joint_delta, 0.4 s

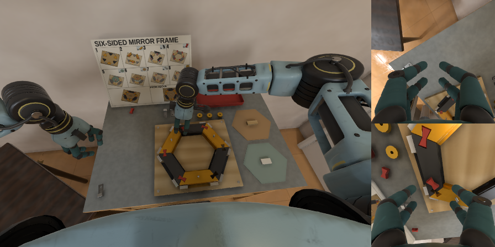R joints 87 24 -103 98 86 -70 -95, 443 -17 78, 2 11 -99, -99 17 0, 66, tips 19 -39 131, 19 43 131, -19 43 131, -19 -42 131. L joints 88 85 -94 135 -95 86 21, 340 294 141, 0 0 -100, 87 -49 0, 21, tips 19 19 131, 19 -19 131, -19 -19 131, -19 19 131. Torso joints 751. Base. Head -5 58. Camera 122 -4 587, 53 -5 -85, -9 -100 0

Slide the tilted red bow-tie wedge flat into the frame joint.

R483491503467554494064465t500519500i500482500m500482500r500518500 Lt500500500i500500500m500500500r500500500 B500500500
